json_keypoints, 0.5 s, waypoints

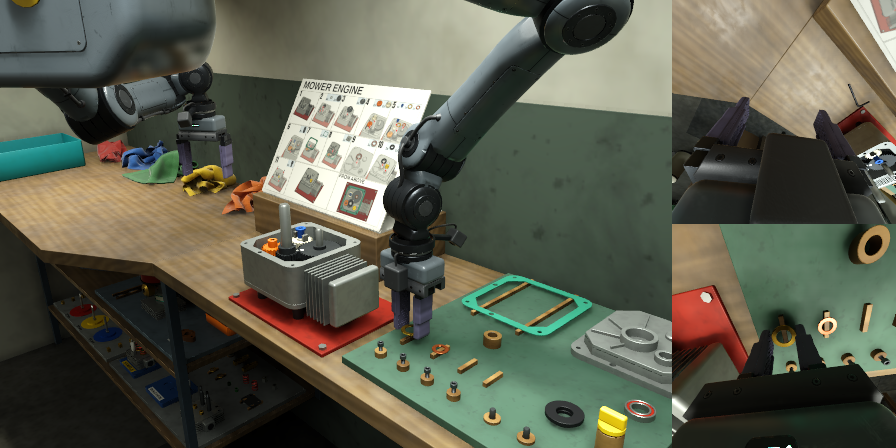R 303 -310 42, 0 0 -100, -50 -87 0, 33. L 590 230 193, 0 0 -100, 0 -100 0, 94. Base. Camera -513 -499 521, 88 34 -34, 34 -94 -4
{"right": {"points": [302.9, -309.8, 161.6, 316.5, -286.9, 41.6, 290.0, -332.9, 41.6]}, "left": {"points": [590.3, 229.9, 312.7, 590.2, 172.9, 192.6, 590.3, 286.9, 192.7]}, "base": [0.0, 0.0, 0.000]}

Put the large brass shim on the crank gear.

{"right": {"points": [309.8, -291.7, 272.9, 320.3, -272.6, 153.0, 299.2, -310.1, 152.9]}, "left": {"points": [590.2, 229.4, 312.5, 590.1, 172.4, 192.5, 590.2, 286.4, 192.5]}, "base": [-0.1, -0.1, 0.000]}
